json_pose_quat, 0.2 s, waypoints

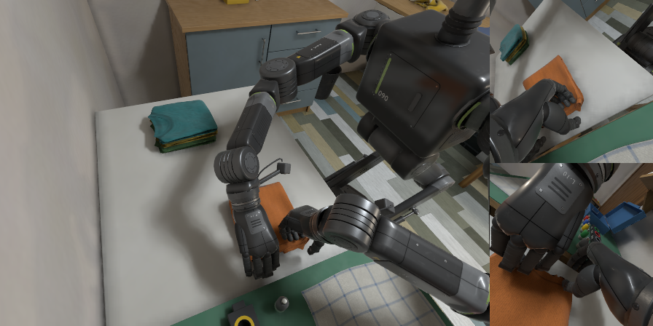R 563 199 799, 0 20 -98, 1 98 20, 30, tips 15 25 124, 21 70 125, 4 69 125, -12 70 122, -28 72 109. L 452 200 799, 0 24 -97, 1 97 24, 30, tips 15 -24 124, 21 -69 125, 4 -70 125, -12 -70 121, -28 -72 109. Base. Camera 714 350 1364, -30 -57 -77, -92 38 7
{"right": {"position": [0.563, 0.199, 0.799], "rotation": [0.002, -0.003, -0.995, -0.101], "gripper": 0.030, "thumb": [0.015, 0.025, 0.124], "index": [0.021, 0.070, 0.125], "middle": [0.004, 0.069, 0.125], "ring": [-0.012, 0.070, 0.122], "little": [-0.028, 0.072, 0.109]}, "left": {"position": [0.452, 0.200, 0.799], "rotation": [0.002, 0.003, 0.993, 0.118], "gripper": 0.030, "thumb": [0.015, -0.024, 0.124], "index": [0.021, -0.069, 0.125], "middle": [0.004, -0.070, 0.125], "ring": [-0.012, -0.070, 0.121], "little": [-0.028, -0.072, 0.109]}, "base": [0.000, 0.000, 0.000]}

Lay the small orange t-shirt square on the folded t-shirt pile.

{"right": {"position": [0.564, 0.205, 0.805], "rotation": [0.000, -0.003, -0.995, -0.104], "little": [-0.028, 0.071, 0.109]}, "left": {"position": [0.452, 0.207, 0.805], "middle": [0.004, -0.069, 0.125], "little": [-0.028, -0.071, 0.109]}}
